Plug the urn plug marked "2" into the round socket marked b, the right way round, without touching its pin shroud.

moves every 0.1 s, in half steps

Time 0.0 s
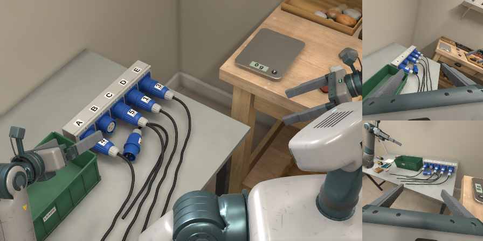C548 R569767507415551507521522595128e677788463 L433755468538546581589457483128e425792367

R503498499 L503498499500500500496
L510518514496502507500
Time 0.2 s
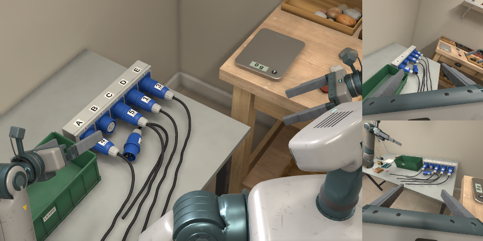C548 R569767507415552507521522595128e677788463 L433755469538546580589457483124e426792367

L523550539487506519491
L535576560480508529500
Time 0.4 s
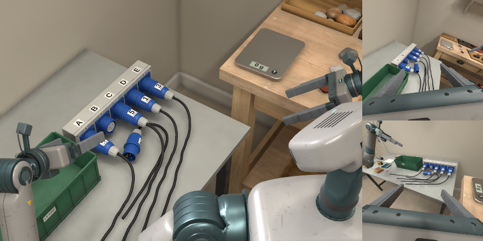C548 R569766507415552507521522595128e677788463 L435760473536551578591462483119e425791367

L540590570477510532496
L539594572476510534500
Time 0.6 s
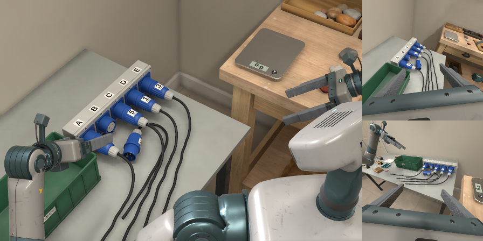C548 R569767507415552507521522595128e677788463 L439768479533560572594470482115e422787369

R501498496 L537594571476510534495
L537592571478510535500
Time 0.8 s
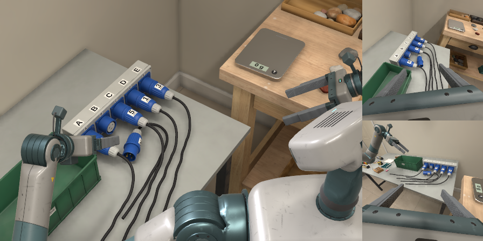C548 R569766507415552507521522595128e677788463 L442776486529569566596478481110e418783373

L537590571478510535496
L534582564479508533500
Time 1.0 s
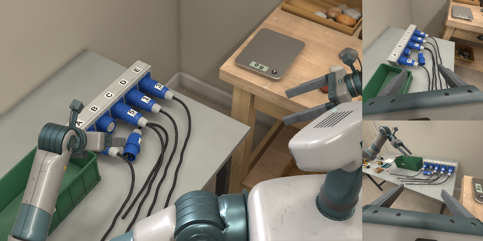C548 R569766507415552507521522595128e677788463 L444783491525574562597484480106e414776378

L528568556480506527500
L524558548482504523500
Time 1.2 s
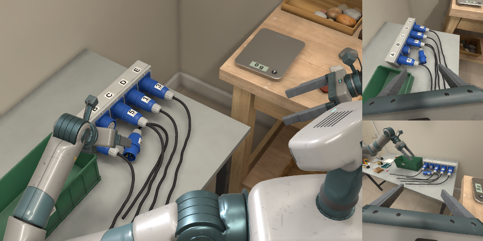C548 R569767507415552507521522595128e677788463 L447791497518581555597493478106e409768384

L520550542485502520495
L515544537485500518500e491462579
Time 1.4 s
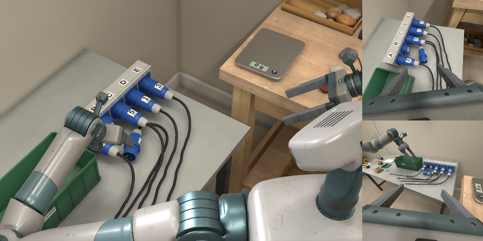C548 R569767507415552507521522595128e677788463 L449794500515584552597497478101e406761391

L514540534486500516500e514518585
L516536535486500516494e535564592
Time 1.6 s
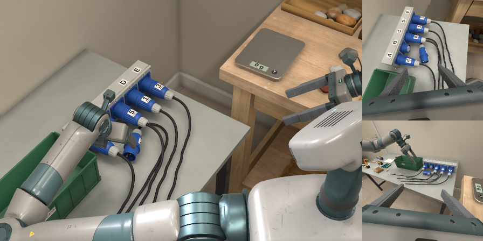C548 R569767507415552507521522595128e677788463 L450799504509588547598502478094e407760397

L522544543483498520500e558592612
L527552553479498525495e572590633
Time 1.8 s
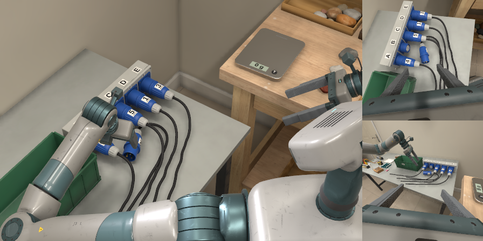C548 R569766507415552507521522595128e677788463 L451802507505590543597505478095e411768406

L532558561473496529500e578570646
L535558564471494530495e573534649
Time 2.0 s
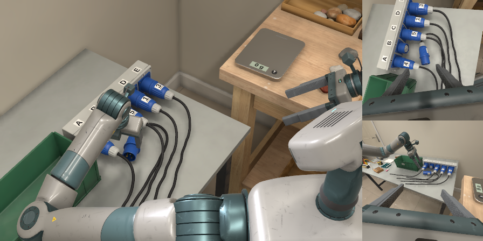C548 R569767507415552507521522595128e677788463 L454809514495594534597513478085e417775418

L534554564471490530500e568504643
L532552563471490530495e564484637
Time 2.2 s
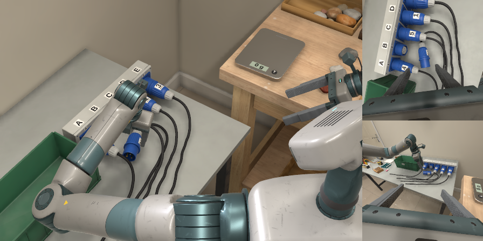C548 R569767507415552507521522595128e677788463 L456813518488596527596518479085e423776431

L530550563472490528500e570474633
L530548563472490528500e575470628
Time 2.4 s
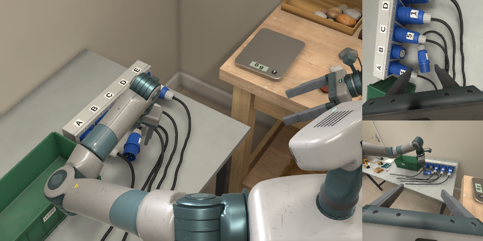C548 R569767507415552507521522595128e677788463 L459818524479596518595524480080e429774443

L523538550477490524500e568472605
L516524533485492518500e551476574
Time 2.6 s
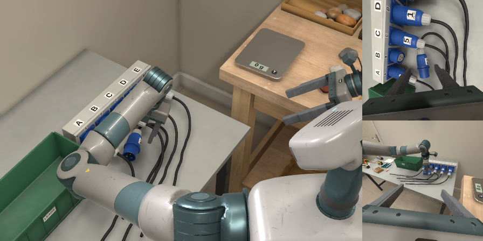C548 R569767507415552507521522595128e677788463 L462823530469595507593531481080e435771453

L510510516492496510500
L504502506497500503497
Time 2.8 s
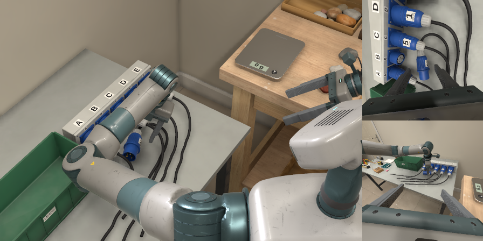C548 R569767507415552507520522595128e677788463 L462824531467594505592534482080e438770457

L502500501500500500497
hold
hold
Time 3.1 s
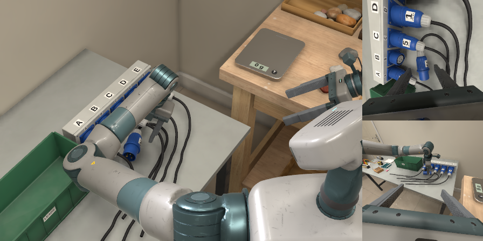C548 R569766507415552507521522595128e677788463 L462824532467594505592534482077e439770457

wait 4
L501498496
hold
hold
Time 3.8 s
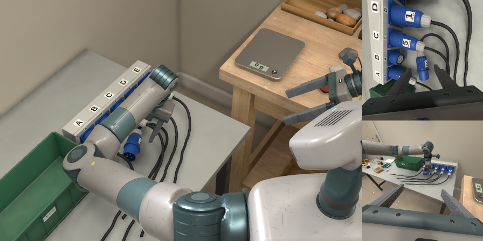C548 R569767507415552507521522595128e677788463 L462824531467594505592533482077e438770457

hold
L492520499500500500490e495490503
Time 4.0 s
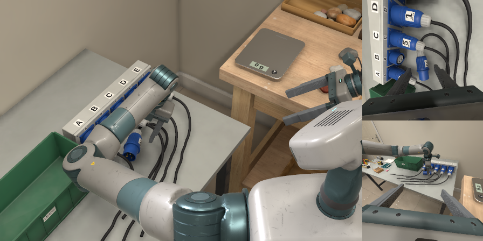C548 R569767507415552507521522595128e677788463 L462824531467594505592533482075e438770457

L485542501500500500484e492492497
L478554501e494500494
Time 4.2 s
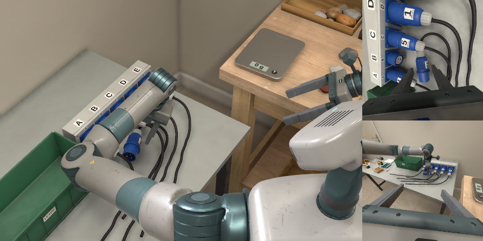C548 R569767507415552507521522595128e677788463 L461828532467594505592534482061e437769457

L481552500500500500496
L484546499
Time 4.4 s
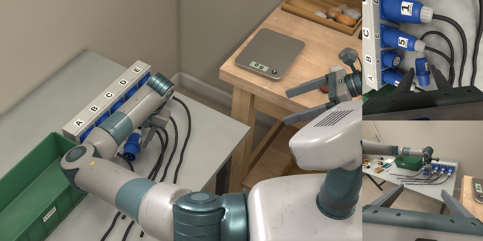C548 R569767507415552507521522595128e677788463 L459833532467594504592533482057e437769456

L485538499
L492524499
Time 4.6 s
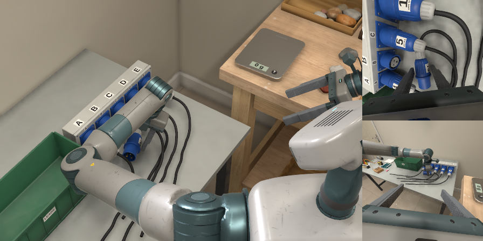C548 R569766507415552507521522595128e677788463 L458836532467594504592533482057e437770456

hold
hold
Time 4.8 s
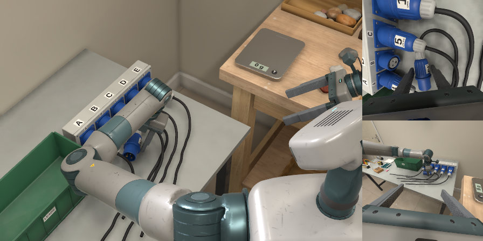C548 R569766507415552507521522595128e677788463 L457837532467594505592534482057e437771455

hold
L501498498500500500460
L501498498500500500460
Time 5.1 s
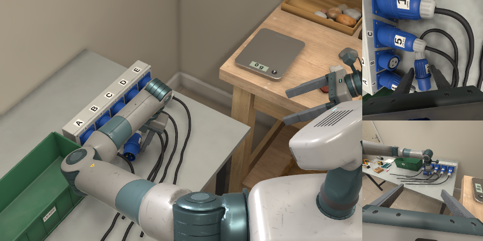C548 R569767507415552507521522595128e677788463 L457837532467594505592534482049e437771455

L501498498500500500460
L501498498500500500490
R496500499502498501500 L501494498498500499490
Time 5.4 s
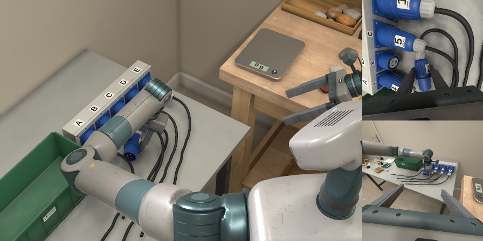C548 R569767507415552507521522595128e677788463 L457837532467594505592534482048e437771455

R475508504509490499500 L501470492487500500490
R452518511516482497500 L499444485476498503500e516462539
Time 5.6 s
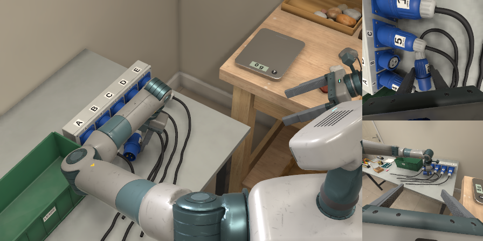C548 R568767507414551506519520596128e676788464 L457837532467594502593533481048e437770456

R437526517520478496500 L493430477472498503500e509440543
R433530518523476495500 L485430468474498502500e495428534
